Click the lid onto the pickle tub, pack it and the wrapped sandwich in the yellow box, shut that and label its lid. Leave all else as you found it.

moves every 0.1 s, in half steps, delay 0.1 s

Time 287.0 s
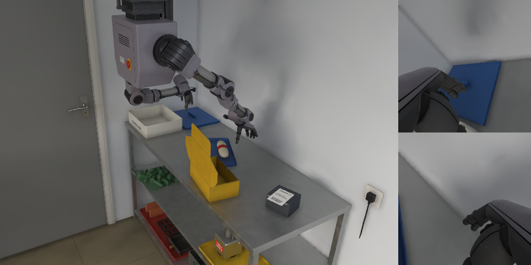C525 R567724715500600503570498572096t515488623i526605624m505606625r484606622l460602603e526623638 L484701783503600502478502403096t515512623i526395624m505394625r484394622l460398603e415657705

hold
B498503503
B492512509
B484524518
B476534526
B470543533
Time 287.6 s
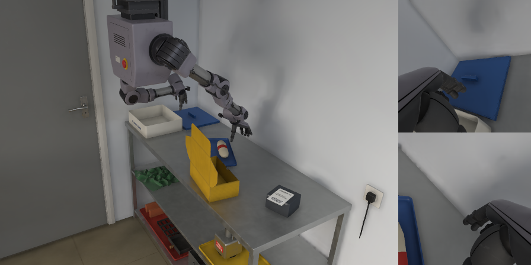C525 R553724725500600503566498575096t515488623i526605624m505606625r484606622l460602603e516623647 L467701789503600502483502402096t515512623i526395624m505394625r484394622l460398603e401657708

B467548536
B466549538
B467547537
B470543533
B475536528
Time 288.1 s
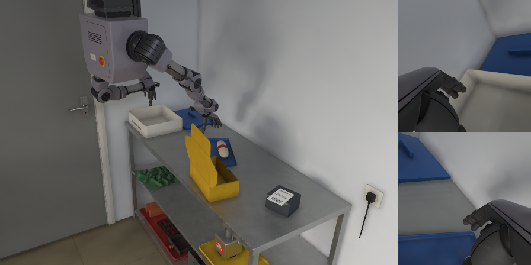C525 R508724751500600503555498583096t515488623i526605624m505606625r484606622l460602603e483623669 L415701803503600502496502400096t515512623i526395624m505394625r484394622l460398603e361657713

B483525520
B490514511
hold
hold
hold
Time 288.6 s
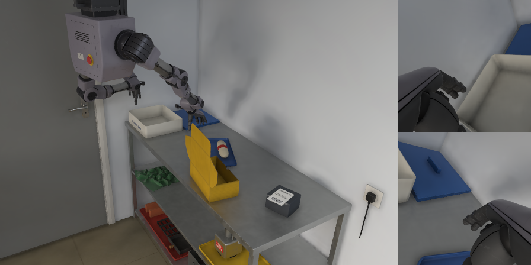C525 R496724757500600503552498585096t515488623i526605624m505606625r484606622l460602603e474623674 L400701805503600502500502400096t515512623i526395624m505394625r484394622l460398603e350657713

hold
hold
hold
hold
R507500499501500498500
R525498498505502494500
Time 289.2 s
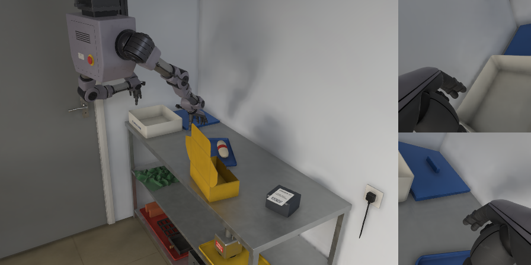C525 R496724757500600503552498585096t515488623i526605624m505606625r484606622l460602603e474623674 L400701805503600502500502400096t515512623i526395624m505394625r484394622l460398603e350657713

R551498494511504485500
R577494490516504479500
R599488485521502472500
R615480477527498464500
R624470468531494459500
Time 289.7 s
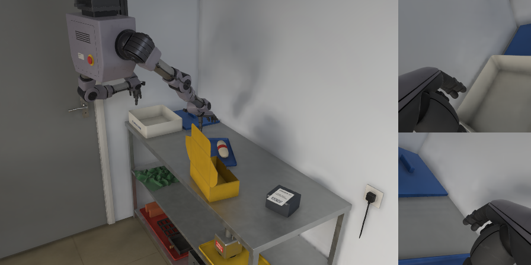C525 R520721755523595520550471582096t515488623i526605624m505606625r484606622l460602603e478628667 L400701805503600502500502400096t515512623i526395624m505394625r484394622l460398603e350657713

R622462458532488457500
R613456448532478457500
R596454431528468458500e530532428
R574458419522458460500e531530422
R546468407513448466500e528528418
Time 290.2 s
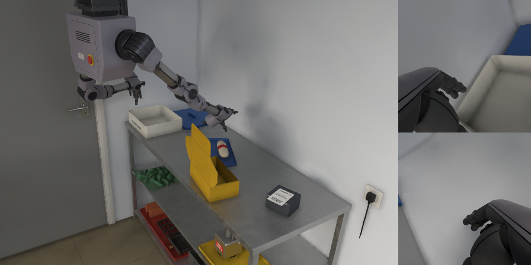C525 R547709743546574550517438576096t515488623i526605624m505606625r484606622l460602603e485634653 L400701805503600502500502400096t515512623i526395624m505394625r484394622l460398603e350657713

R526482389501440472500e528524414
R509496372489438480500
R497510354475436487500
R490520336463438494500
R489524324453446501500
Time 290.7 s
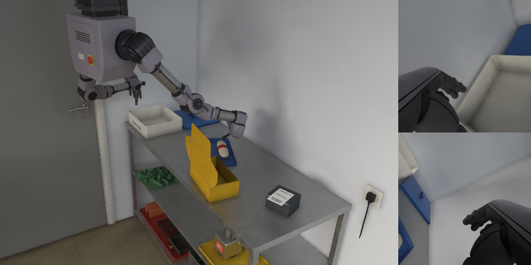C525 R550708704522574564456449574096t515488623i526605624m505606625r484606622l460602603e493640626 L400701805503600502500502400096t515512623i526395624m505394625r484394622l460398603e350657713

R491520319447454505500
R496512323444462508500
R502502334443470510500
R503494350448478509500
R504488375456484506500
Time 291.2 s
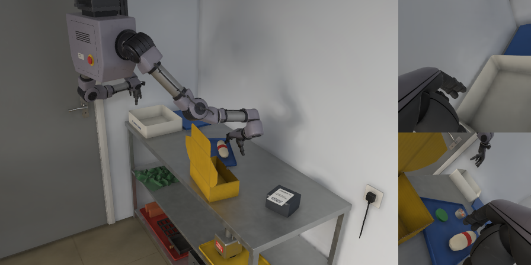C525 R549712655501597523433484572096t515488623i526605624m505606625r484606622l460602603e497639608 L400701805503600502500502400096t515512623i526395624m505394625r484394622l460398603e350657713

R502486402464490506500
R503488435474494504500
R503492469486496502500
R500498491
hold
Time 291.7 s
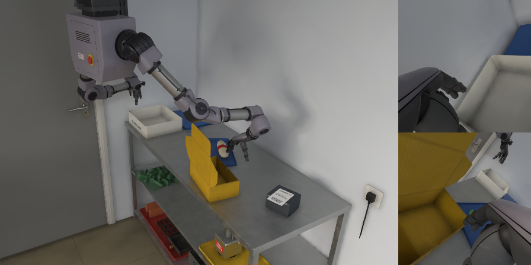C525 R550709639497600502429496570096t515488623i526605624m505606625r484606622l460602603e498637604 L400701805503600502500502400096t515512623i526395624m505394625r484394622l460398603e350657713

hold
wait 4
Rr501487501l501497502
Rr503461494l505476506
Rr505440468l511445493
Rr503450451l512441464
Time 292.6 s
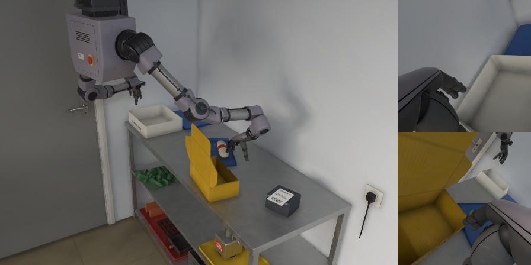C525 R550709639497600502429496570096t515488623i526605624m505606625r487577619l464585609e498637604 L400701805503600502500502400096t515512623i526395624m505394625r484394622l460398603e350657713

Rr501477454l506465452
hold
Rl500500489
Rt500501500i500499500m500499500r500500497l500500496
R481516513t500502501
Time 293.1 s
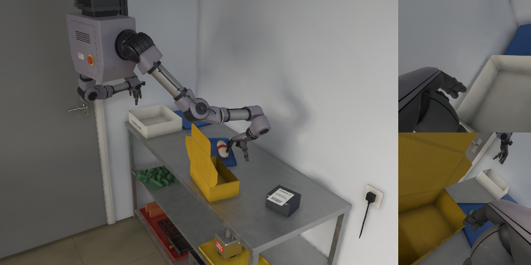C525 R550709639497600503429496570096t515488623i526605624m505606625r489540567l473537562e498637604 L400701805503600502500502400096t515512623i526395624m505394625r484394622l460398603e350657713

R457540531i500498501m500497500l500501498
R440554541500502500500i500500501m500499500
R440556541
R456556531
R474558519
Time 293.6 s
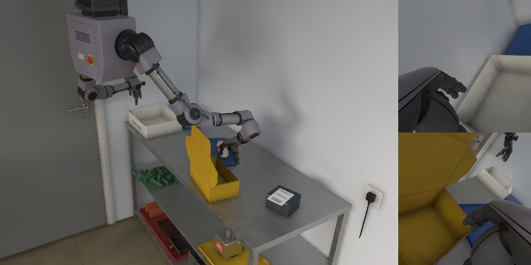C525 R537721647497600502430496571096t515490624i526603625m505604625r489540566l473538559e488645607 L400701805502600502500502400096t515512623i526395624m505394625r484394622l460398603e350657713

R490558509501502498500
R497558503501504498500
R503538499498516499500
R506514496498534499500
R514502484500548500500
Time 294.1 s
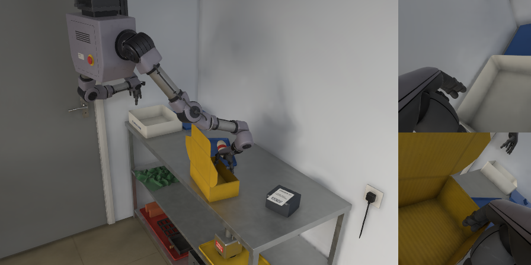C525 R536734649498600502436497577096t515490624i526603625m505605625r489540566l473538559e488645612 L400701805503600503500503400096t515512623i526395624m505394625r484394622l460398603e350657713

R523498473502552501500
R532498468501552498500
R531500466501554498500
R523500462502554501500
R522500460500554500500
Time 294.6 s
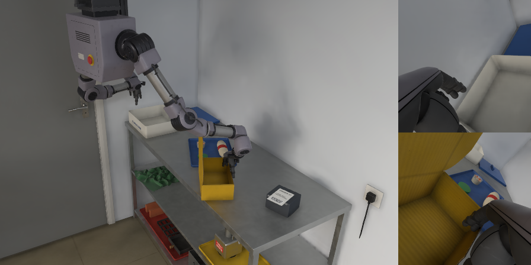C525 R542734642499600503480497598096t515490624i526603625m505605625r489540566l473538559e483647595 L400701805503600502500502400096t515512623i526395624m505394625r484394622l460398603e350657713

R521500459501558498500
R516500459501560498500
R511500457501560498500
R507500455501562498500
R503502455500564500500
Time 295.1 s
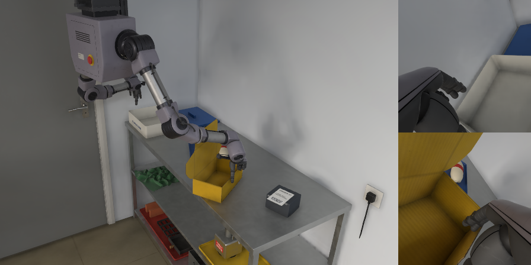C525 R547734630501600503535497593096t515490624i526603625m505605625r489540566l473538559e473647579 L400701805503600502500502400096t515512623i526395624m505394625r484394622l460398603e350657714

R498502455500566500500
R492502459499568497500
R487502461499570497500
R484502467500568500500
R482500472501566498500
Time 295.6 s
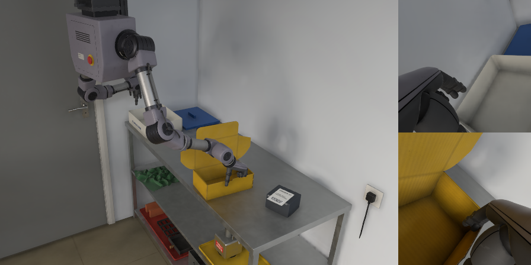C525 R546734619503600502581497559096t515490624i526603625m505605625r489540566l473538559e460649574 L400701805503600502500502400096t515512623i526395624m505394625r484394622l460398603e350657713

R478500475499566497500
R474502480498568499500
R475502487498570499500
R472502490498572499500
R471502496498570499500
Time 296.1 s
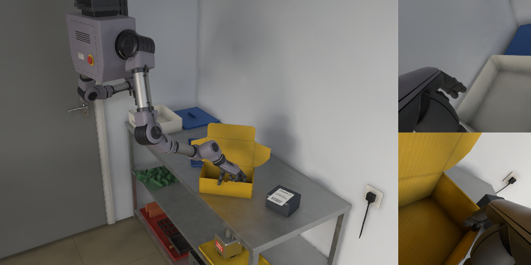C525 R540734613504600500600496500096t515490624i526603625m505605625r489540566l473538559e449653577 L400701805503600502500502400096t515512623i526395624m505394625r484394622l460398603e350657713

R473502501500568500500
R480502506500558500500t501500500m500499500
R484502506497542501500
R491500505497524501500
hold
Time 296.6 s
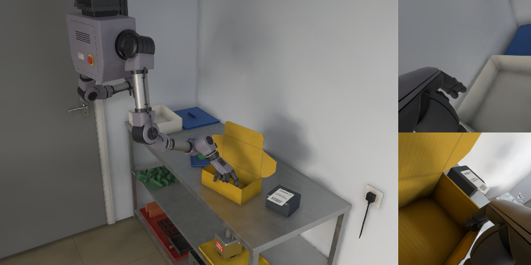C525 R534734613504600498585496447096t515490623i526603625m505604625r489540566l473538559e445657588 L400701805503600503500503400096t515512623i526395624m505394625r484394622l460398603e350657713

hold
hold
hold
R498482499500488500500t500505501i500499500m500498500 L530482483511526494500
R497460501500476500500t500509501i500496500m500494500 L559466465525552487500
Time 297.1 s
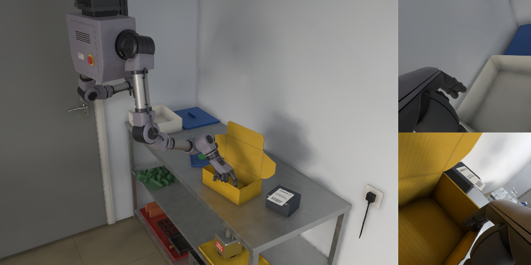C525 R533732614504600498585496447096t515491624i526602626m505604625r489540566l473538559e445657588 L403699804505600506492506400096t515512623i526395624m505394625r484394622l460398603e349657712

R494444504500474500500t500507501i499493500m500491500 L570462457528560486500
R487434520500476500500t500505500i499494499m500490500 L570458461529560484500
R470430548499460502500t500504500m500495500 L571456464529562484500
R454434569499442502500i500501499m500496500 L567460462529562484500
R448434577501434503500t499503500i500499500 L563462467527558484500
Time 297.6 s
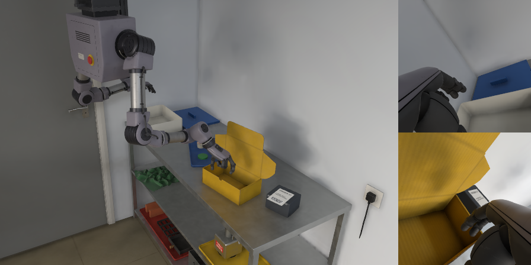C525 R527715623504600498598496480077t515500625i525593626m505593625r489540566l473538559e436654579 L423689794526594524443535425096t515512623i526395624m505394625r484394622l460398603e345658702

R450432578501434503500t500512501i500495501m500493500r500500499l500500499 L557466471524552486500
R450434578502434501500t500501500i500500499m500499500r500500501l500500501 L548472476518542488500
R451444575502436501500t500501500i500501500m500499500r500500501l500500501 L533480484513528490500
R451454575501436503500t500496499i500501499m500503500 L517490490507516494500
R454464574501438503500i500499500
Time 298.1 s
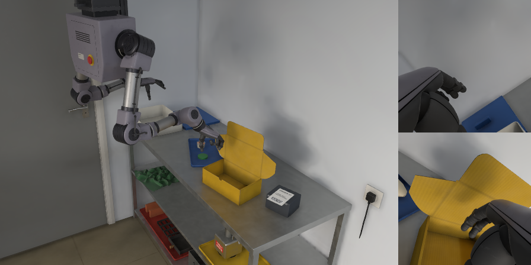C525 R513698643503600500591497540071t515504625i525592626m505589625r489540566l473538560e426655583 L434682789542587527427550454096t515512623i526395624m505394625r484394622l460398603e343658704

R455480572501440503500
R457494566501444503500
R472500542502464501500l500500499
hold
R499502502
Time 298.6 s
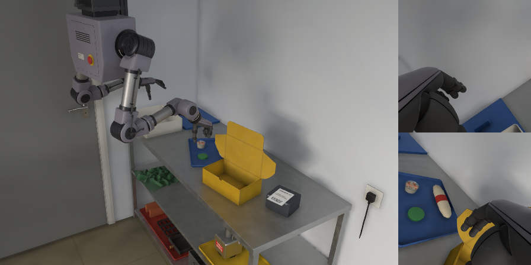C525 R504696656502600501569497572072t515503624i524591625m505591625r489540566l473538559e422656591 L434682789542587527427550454096t515512623i526395624m505394625r484394622l460398603e343657704

hold
hold
hold
B501501505
B501504518
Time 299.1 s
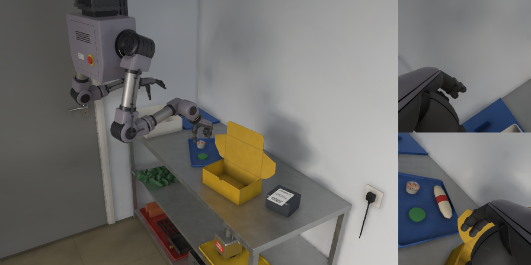C525 R505696657502600502569498572072t515503624i524591625m505591625r489540566l473538559e422656591 L434682789542587527427550454096t515512623i526395624m505394625r484394622l460398603e343657705

B501508535
B502511550
B502513559
B502514559
B502512551
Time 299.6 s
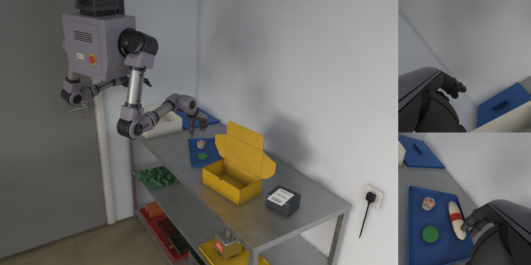C525 R498696679502600502557498582072t515503624i524591625m505591625r489540566l473538559e427656600 L407682798538587533435550442096t515512623i526395624m505394625r484394622l460398603e332657700

L500500500 B502509539
B501504520
hold
hold
hold
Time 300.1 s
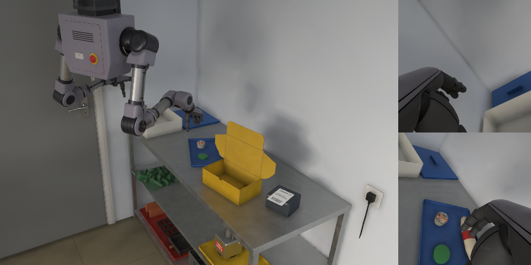C525 R492696691501600502549498587072t515503624i524591625m505591625r489540566l473538559e430656607 L391682801534587537441550437096t515512623i526395624m505394625r484394622l460398603e324657696

hold
hold
R500504500 L500504500
R500516500e500516500 L500516500e500516500
R500532500e500534500 L500532500e500534500
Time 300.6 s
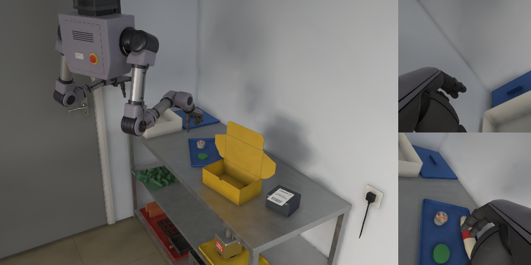C525 R492697691501600502549498587072t515503624i524591625m505591625r489540566l473538559e430657607 L391683801534587537441550437096t515512623i526395624m505394625r484394622l460398603e324659696

R500546500e500544500 L500546500e500544500
R500552500e500542500 L500552500e501542498
R500546500e500540500 L500548500e501542498
R500542500e500540500 L500542500e500540500
R500540500e500540500 L500538500e500540500
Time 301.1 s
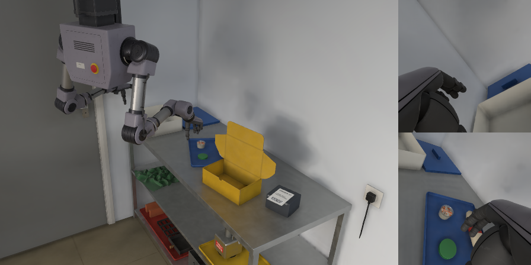C525 R492709691501600502549497587072t515503624i524591625m505591625r489540566l473538559e430667607 L391695801534587537441550437096t515512623i526395624m505394625r484394622l460398603e324668696

R500538500e500540500 L500538500e500540500
R500538500e500540500 L500538500e500540500
R500540500e500542500 L500540500e500542500
R500532500e500542500 L500532500e497542501
R500516500e500530500 L500516500e497528501
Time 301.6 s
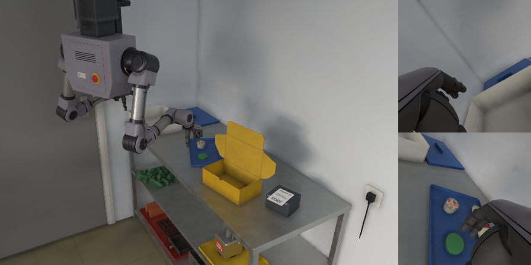C525 R492721691501600502549498587072t515503624i524591625m505591625r489540567l473538559e430680607 L391707801534587537441550437096t515512623i526395624m505394625r484394622l460398603e324681696

L500504500
R500500500
hold
hold
R505504504
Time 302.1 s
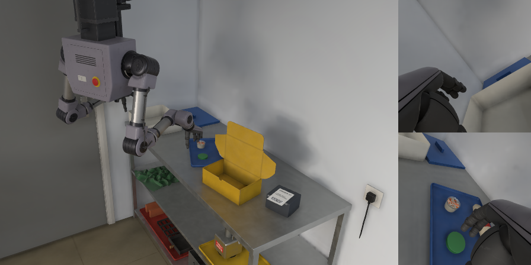C525 R492721691501600502549498587072t515503624i524591625m505591625r489540566l473538559e430682607 L391707801534587537441550437096t515512623i526395624m505394625r484394622l460398603e324683696

R527522527
R550540551
R563548561
R560550557
R548552545
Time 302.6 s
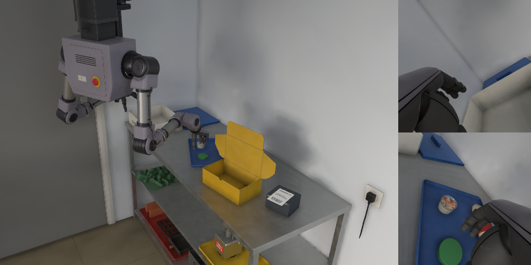C525 R504731703501600502549498587072t515503624i524591625m505591625r489540567l473538559e442685618 L391707801534587537441550437096t515512623i526395624m505394625r484394622l460398603e324683696

R532552532
R513550515
R503544503
R500542500
R500540500
